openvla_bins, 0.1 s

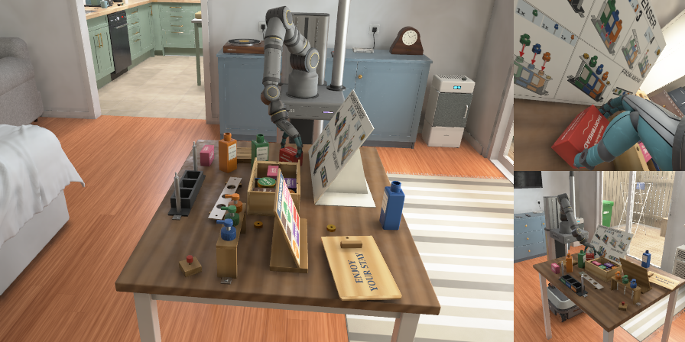R 125 -75 1552, -1 90 44, 65 35 -68, 70, tips 13 -2 104, 18 80 105, 4 81 105. Base. Camera 692, 1 -90 -44

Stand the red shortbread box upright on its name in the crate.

128 112 117 129 131 129 174 127 127 128 128 128 128 128 128 128 128 128 128
